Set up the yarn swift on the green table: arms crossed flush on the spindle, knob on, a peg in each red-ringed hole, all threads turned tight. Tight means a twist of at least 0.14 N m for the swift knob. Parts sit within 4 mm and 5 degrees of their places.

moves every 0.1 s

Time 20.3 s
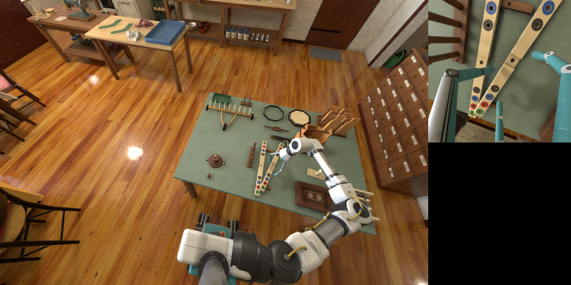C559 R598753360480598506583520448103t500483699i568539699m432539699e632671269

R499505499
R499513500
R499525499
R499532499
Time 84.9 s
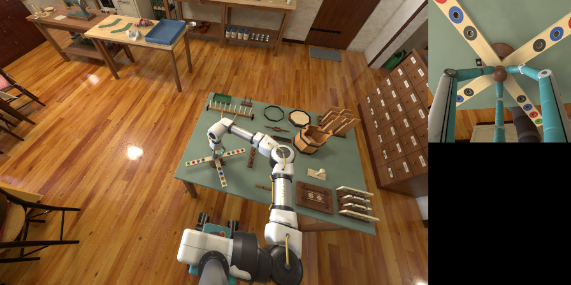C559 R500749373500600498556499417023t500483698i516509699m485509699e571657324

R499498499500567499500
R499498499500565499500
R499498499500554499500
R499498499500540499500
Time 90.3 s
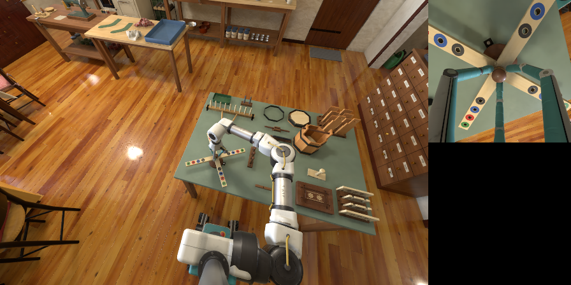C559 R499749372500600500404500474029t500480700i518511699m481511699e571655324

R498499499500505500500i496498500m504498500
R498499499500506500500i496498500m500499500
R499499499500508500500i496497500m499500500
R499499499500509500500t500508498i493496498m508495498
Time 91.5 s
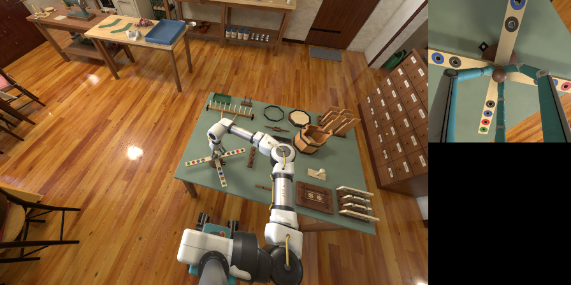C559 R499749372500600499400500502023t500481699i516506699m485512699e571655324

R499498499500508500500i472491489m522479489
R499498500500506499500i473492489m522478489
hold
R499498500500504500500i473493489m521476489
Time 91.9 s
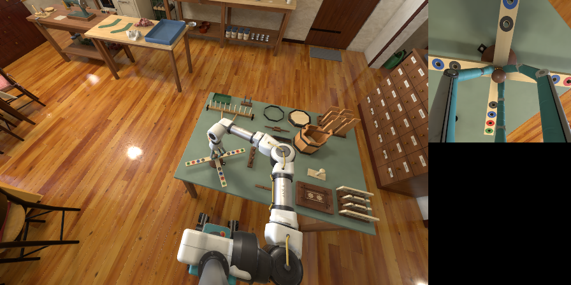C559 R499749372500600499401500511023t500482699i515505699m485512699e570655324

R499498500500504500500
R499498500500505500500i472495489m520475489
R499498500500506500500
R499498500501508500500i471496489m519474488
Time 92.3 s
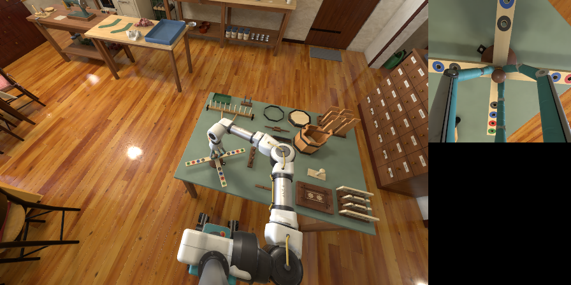C559 R499749372500600499401500516022t500482699i515505699m485512699e570655324

R499498500501507500500
R499499499500500500500i471497489m519472488
Ri470498489m518471488
hold
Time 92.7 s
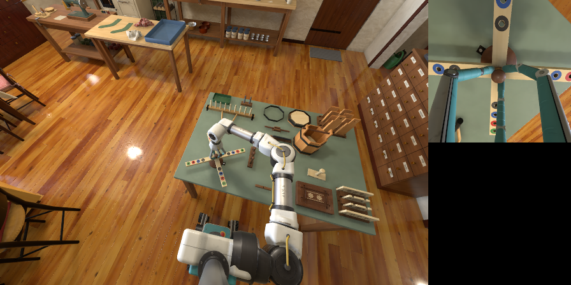C559 R499749372500600499402500519022t500482699i514504699m485512699e571655324

Ri471499489m518470488
hold
Rt500519494i476494491m521477489
R500498501t500509498i488499497m509489497
R500497502t500499500i501500500m500501500
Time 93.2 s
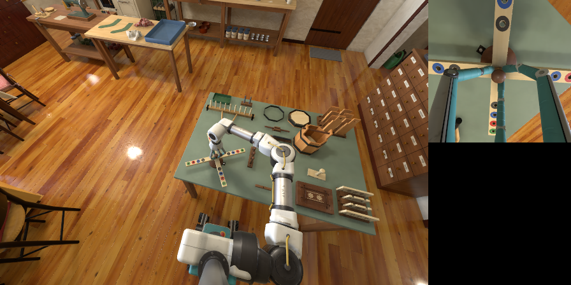C559 R499749372499600499402500518023t500481699i515505699m485513700e571655324

R501495502i501501500m499500500
R501493503t500498500m498500500
R502486502t500498500i500501500m497500500
R504478500t500496500i500501499m496501500
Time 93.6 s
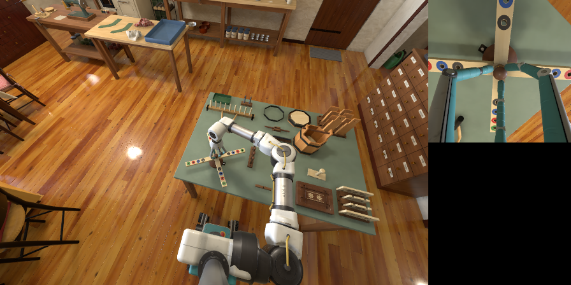C559 R500747373500600499402500518030t500478699i519507700m482514700e571654324

R518473497503497499500t500498500m497501500
R535473494506494499500
R551479491511491499500i502503500m499499500
R559487490515489500500t500499500i502504501
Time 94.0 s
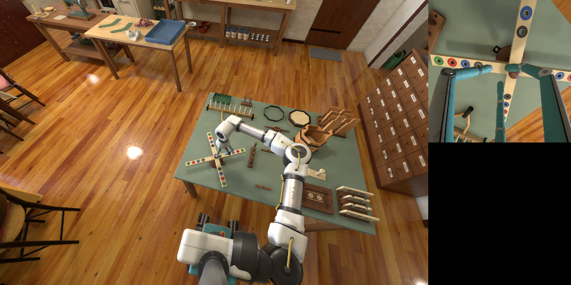C559 R512739372500600508401499511033t500477699i519508699m480514700e583647320

R561494489518488499500i502504501m499498500
R560497489519488499500
R560499489517488498500
R561499490513488496500i501501500e553494457
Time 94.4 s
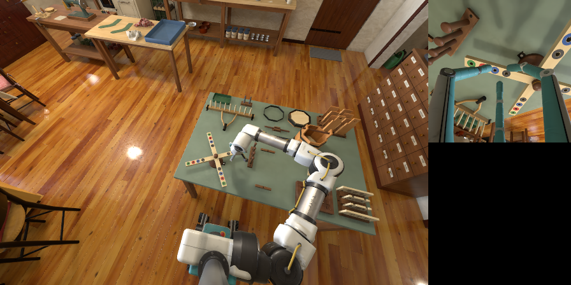C559 R533738371498596529400499497035t500476699i521511700m479512700e605643307

R563499492507488494500e544495460
R563498493501488493500e537497463
R558497495496490493500e529498469
R550499495495491494500
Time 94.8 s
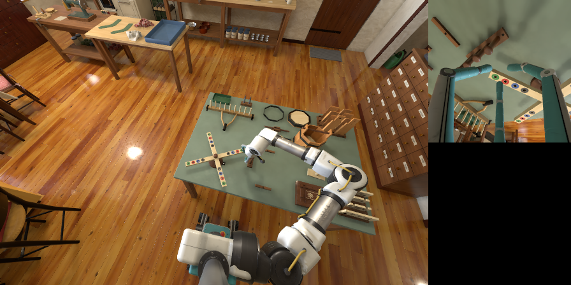C559 R554738369501595531402506483036t500476699i521512700m479512700e618642295

R538499496495493495500
R527498497497495496500
R515498498
hold
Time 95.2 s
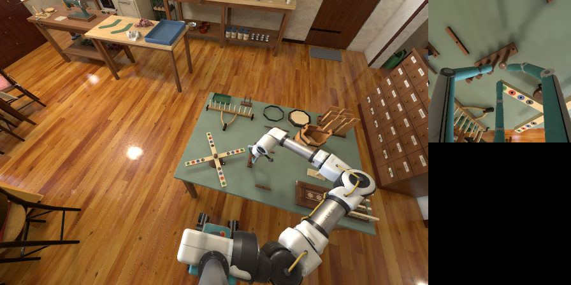C559 R563737368503596527403510478036t500476699i521512700m479512700e622642289

hold
hold
hold
R498504499
R497511498
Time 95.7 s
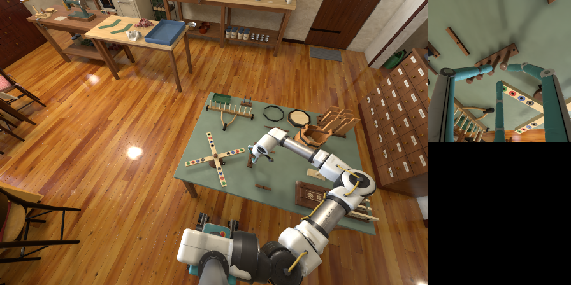C559 R563738368503596527403510478036t500476699i521512700m479512700e622642289

R497524498
R497533498
R498533498e498514505
R498525499
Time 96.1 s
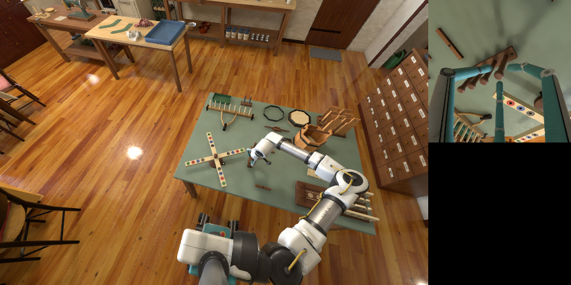C559 R563748367503596527403510478036t500476699i521512700m479512700e621646291

R499515499
R499508499
R499505499
hold
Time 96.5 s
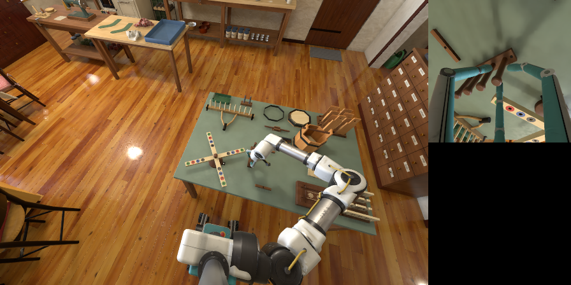C559 R563751367503596527403510478036t500476699i521512700m479512700e621647292

hold
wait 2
Rt500505500i495498500m505497500
hold
Rt500505500i495497500m505497500
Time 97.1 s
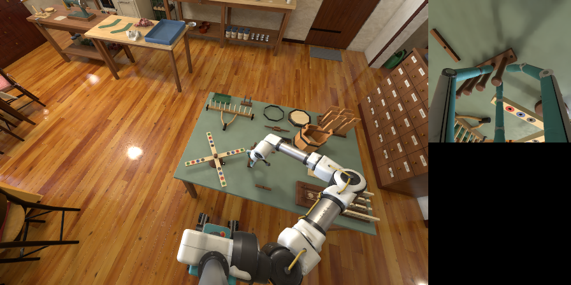C559 R563751367503596527403510478028t500480699i518511700m482510700e621647292

Rt500505500i495497500m505497500
Rt500505500i496497500m505497500
Rt500505500i495497500m505497500
Rt500505500i495497500m505497500
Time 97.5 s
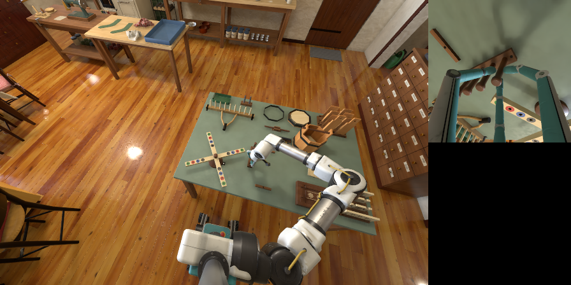C559 R563751367503596527403510478016t500485699i513507700m488507700e621647292

Rt500505500i495497500m505497500
Rt500499500i499500500m501499500
Rt500506497i492495496m508495496
Rt500512495i484491492m516491492
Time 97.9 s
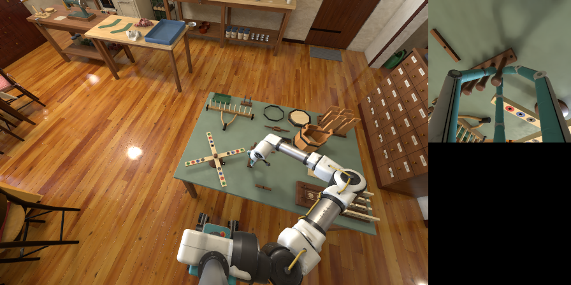C559 R563751368503596527403510478012t500487699i511506700m490506700e621647292

Rt500518493i479488490m521488490
R499495499
R499489499t500516494i481488492
R499478499
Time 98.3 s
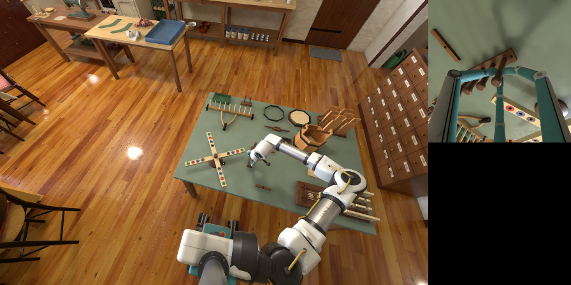C559 R563750367503596527403510478009t500488698i509506699m492506699e621647291

R499467499500499499500m519487491
R498455500500498499500
R496445501499496499500e503476492
R488444507498494500500
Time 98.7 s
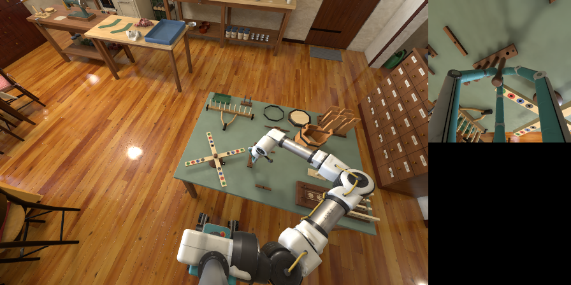C559 R563740368504596528403510476009t500488698i509506699m491505699e622641289

R475451515498493500500
R462466525497493500500
R452481532498493500500
R451494533498493500500i482487492
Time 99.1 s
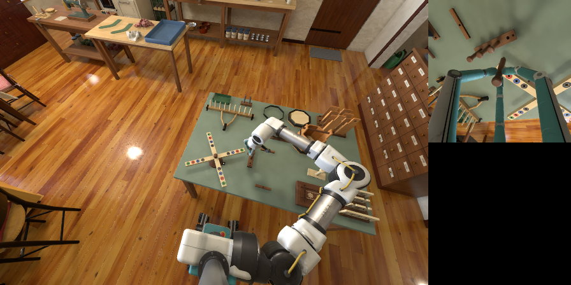C559 R552724375501597525406509468009t500488698i509506699m491505699e614636297

R455502528499493500500
R465507521499495500500
R477510514500497500500
R487511507e490506509
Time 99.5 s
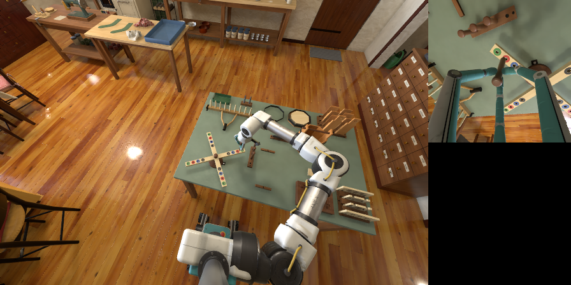C559 R540726383500597523408509461009t500488698i509506699m492505699e604638307

R495509503e497504503
Re499501501
R499502499
hold
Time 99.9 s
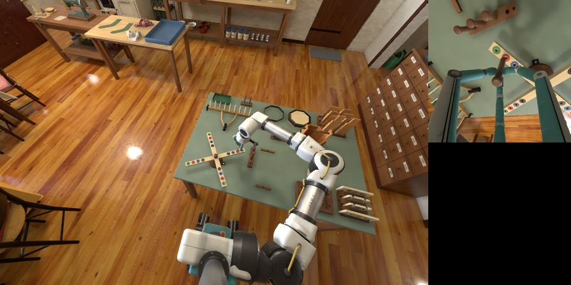C559 R539730384500597523408509461009t500488698i509506699m492505699e603639308

R498499499
hold
Rt500515495i482486491m518486491
hold
R499500499499500501500
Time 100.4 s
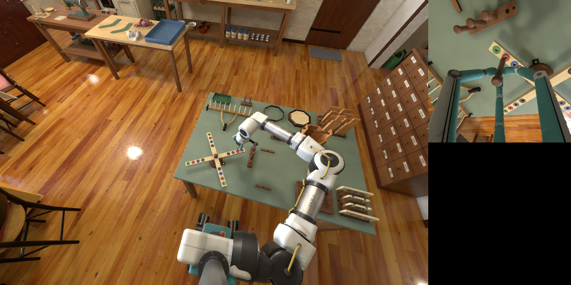C559 R539730384500597523408509461009t500488699i510505699m491505699e603639308

R498500499498500502500
R499501499498500503500
R498501499498500502500
hold
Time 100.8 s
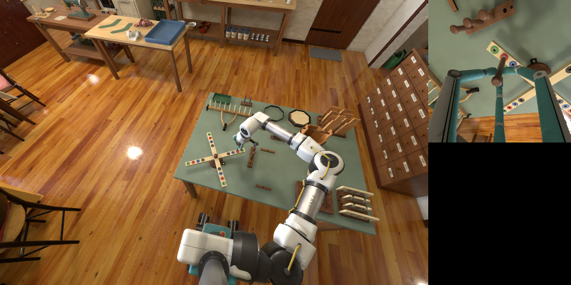C559 R538730384497598521408505461009t500488699i510505699m491505699e603641308

hold
hold
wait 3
R498500499500500499500
R498501499
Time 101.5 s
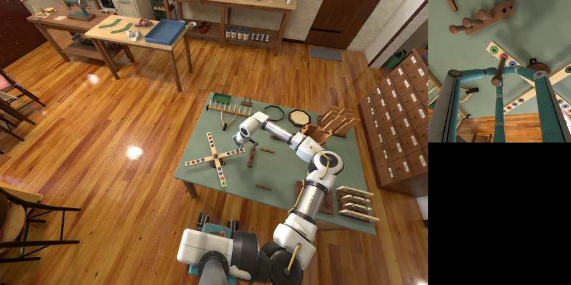C559 R538731384497598520408505461009t500488699i510505699m491505699e603641308

R498502499
R499503499
R499504499
R499505499
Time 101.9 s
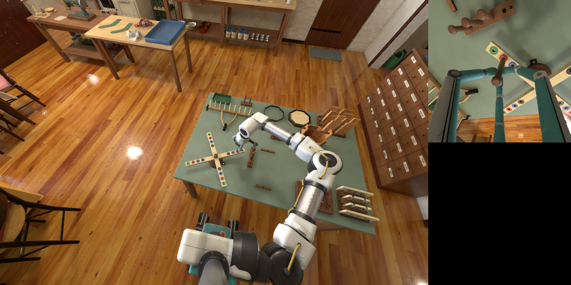C559 R538732384498598520408506461009t500488699i510505699m491505699e602641308

R499505499
R499506499
R499506499
R499506499
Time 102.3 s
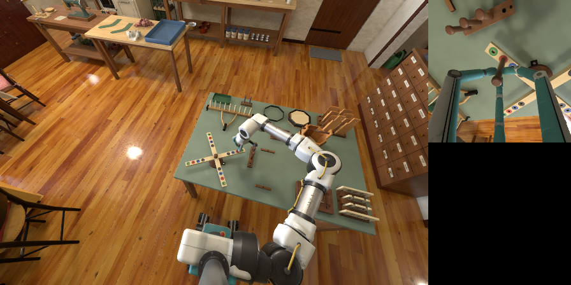C559 R538734384498598520408506461009t500488699i510505699m491505699e602642309

R499505499
R499503499
hold
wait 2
R499499497
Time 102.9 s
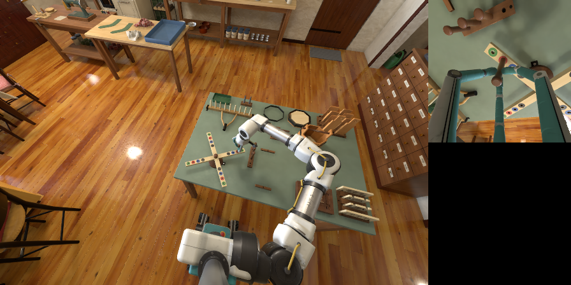C559 R538736384498598520408506461009t500488699i510505699m491505699e602643309

R500499494
R501499489
R501499485
R501499480
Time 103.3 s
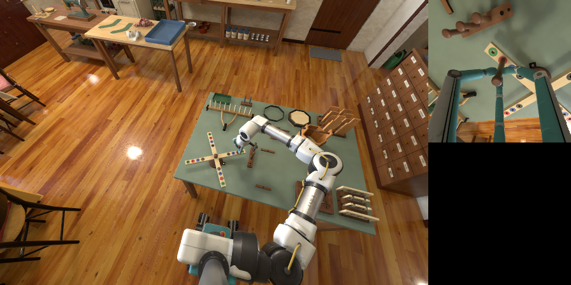C559 R539736381497598520408506461009t500488699i510505699m491505699e604643307

R501499475
R501499472
R499499470
R498499471
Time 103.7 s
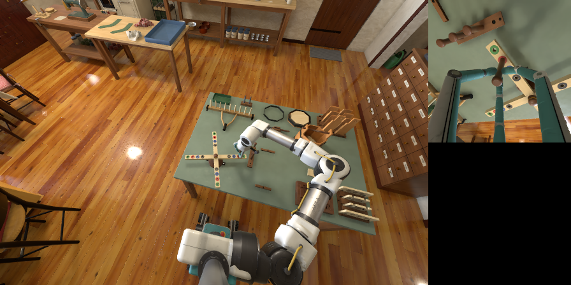C559 R539736374498598521408506461009t500488699i510505699m491505699e608642304

R496499472
R495499475
R494499479e506496494
R495499484
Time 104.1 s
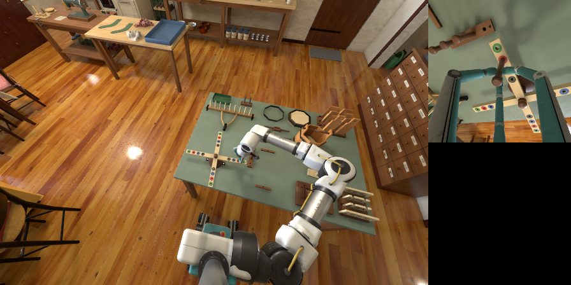C559 R538736365498598521408506461009t500488699i510505699m491505699e611641301

R496499489
hold
R498499497
hold
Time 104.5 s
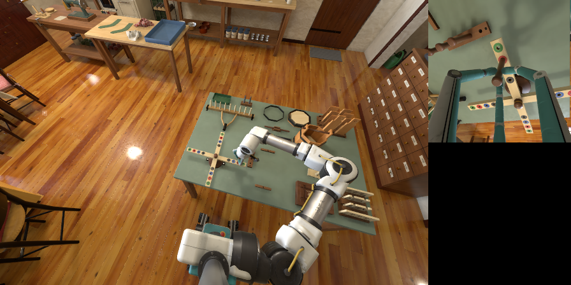C559 R538736361498598520408506461009t500488699i510505699m491505699e611640301

hold
R499498499t500508498i491493496m509493496
R499496499t500500501i500500501m500500501
R499494499t500499500i501500500m499500500
R499491499t500499500i501501500m499501500
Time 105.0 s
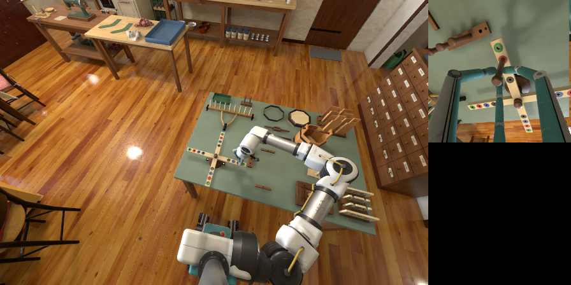C559 R538735361498598520408506461012t500486700i511506700m490505700e611639301

R499484499t500498499i501501499m498501499
R500474500t500498499i502501499m498501499
R506464504500500499500t500491500i508505500m491505500
R515460508502501499500t500491500i509505500m490506500
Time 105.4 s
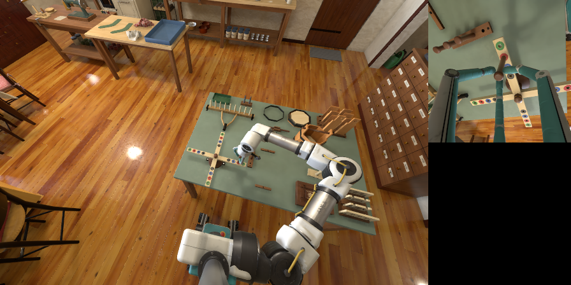C559 R538729361498598520408506461016t500484699i513507699m488507699e612636299

R529478515507504498500t500493501
R541500520511507498500i503502500e520501479
R548519524511508498500e522511479
R550527526508509499500e518514483
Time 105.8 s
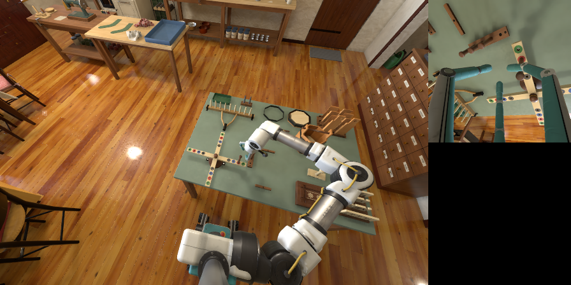C559 R551725369501595530406511467036t500475700i521512699m479512699e618635293

R546535525502509500500
R538541522497508500500
R524545515496506500500
R511544507
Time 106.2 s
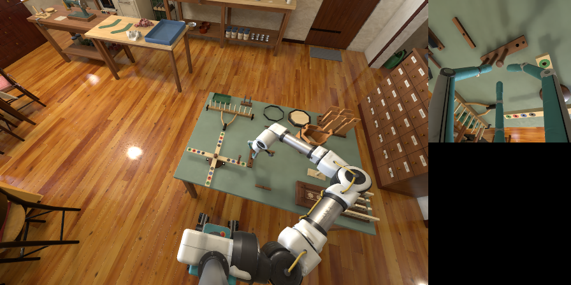C559 R564736376503595530404511476036t500475700i521512699m479512699e619642293

R503539502
R500531499
R499522499500500500500
R498514499
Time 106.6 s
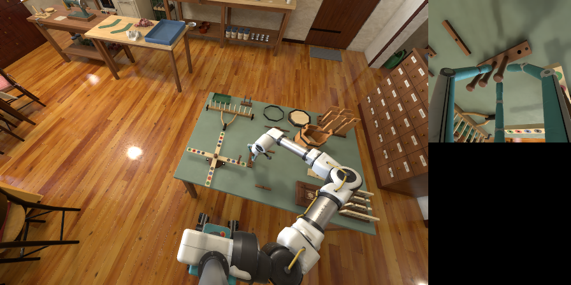C559 R566750377504596528403511477036t500475700i521512699m479512699e618648294

R498507499
hold
hold
R499499499
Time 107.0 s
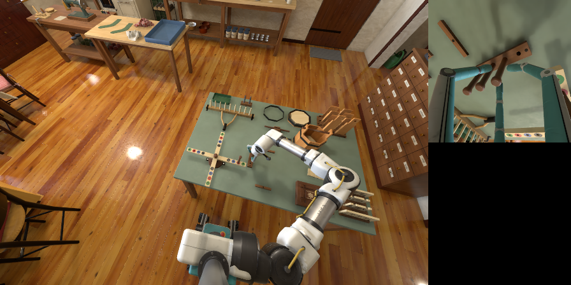C559 R566752377504596528403511477036t500475700i521512699m479512699e618649295

hold
hold
hold
Rt500503500i498499500m502499500
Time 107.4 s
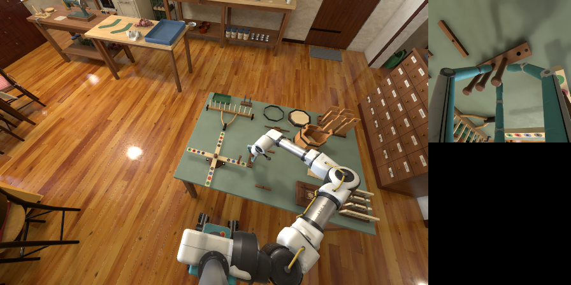C559 R566752377504596528403511477036t500475700i521512699m479512699e618649295

Rt500505500i496498500m504498500
Rt500505500
Rt500505500i496498500m504498500
Rt500505500i496498500m503498500
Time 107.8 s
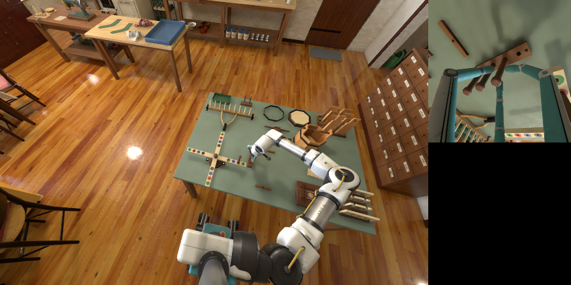C559 R566752377504596528403511477026t500481700i517510699m483510699e618649295

Rt500505500m503498500
Rt500505500i496498500m503498500
Rt500505500i496498500m503498500
Rt500505500m503498500
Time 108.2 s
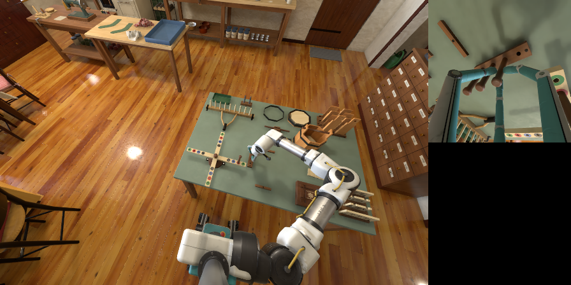C559 R566752377504596528403511477015t500488700i512507699m486508699e618649295

Rt500505500i496498500m503498500
Rt500501500i496498500m500501500
Rt500505498i493496498m507496498
Rt500511495i486492494m515491494
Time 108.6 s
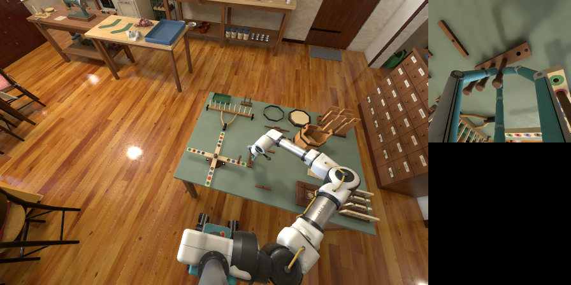C559 R566752377504596528403511477012t500490700i510506700m486508700e618649295

Rt500517493i481489491m522487490
R499498499t500515494
R499492499
R499484499e501491498
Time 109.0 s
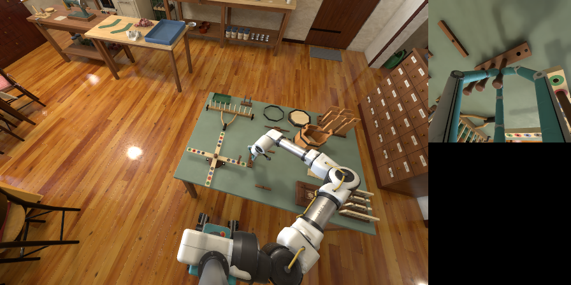C559 R566752377504596528403511477008t500492698i509505699m488507699e618649295

R499471500
R498460500500499500500
R496448500499497500500
R492442503499494500500
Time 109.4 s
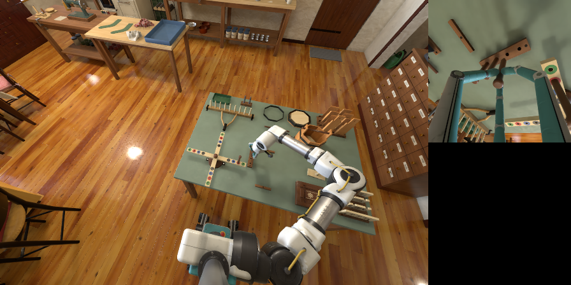C559 R566743377504596528403510477008t500492698i509505699m488507699e619644293

R480447512498493500500i481492492m521488491
R465459521498492500500
R452475530498492500500e465492534
R445488534498492499500e457496539
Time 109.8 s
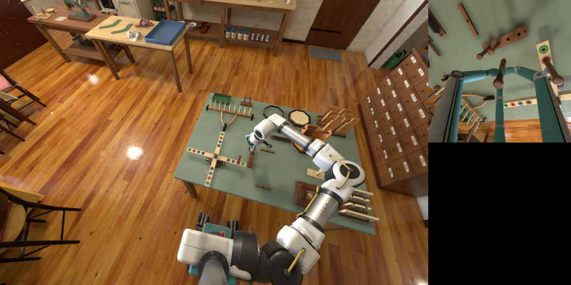C559 R556726383501597526406510467008t500492698i509505699m488507699e613639299

R443495535499492499500
R442498535499492500500
R443499535499492501500
R443499536499492501500
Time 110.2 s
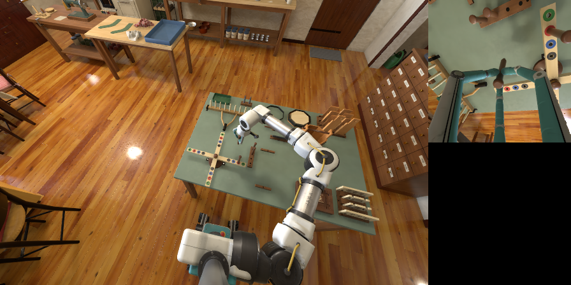C559 R537725395499597524410509458008t500492698i509505699m488507699e596639312

R443499535499492500500
R444499535500492500500
R449502531500493500500t500513495i480492491
R458505526500494500500
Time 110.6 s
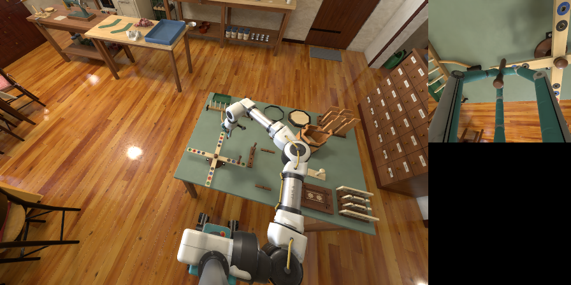C559 R519725407496598522414508450008t500492698i509505699m488507699e576644322

R470509518
R481511510501497500500
R491510504
R496507501
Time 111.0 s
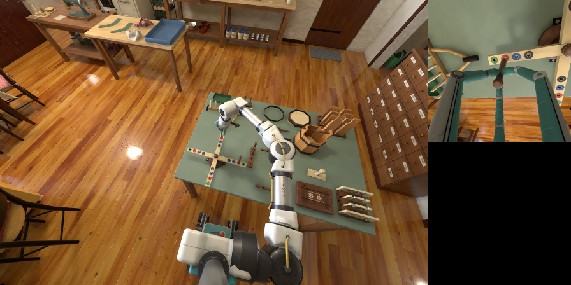C559 R511729412495598521416508446008t500492698i508505698m488507699e567647324

hold
hold
R499499499i480493492
hold
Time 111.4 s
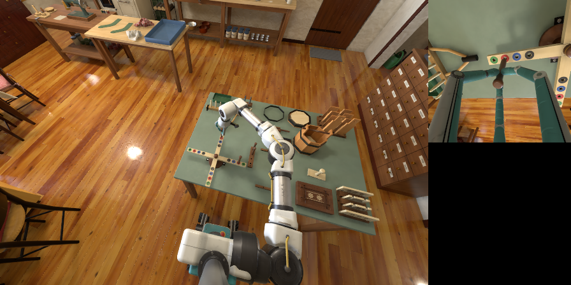C559 R511730412495598522416508446008t500492698i508505698m488507699e567648325

hold
R500500499500500501500
R500501500499500503500
R501503500
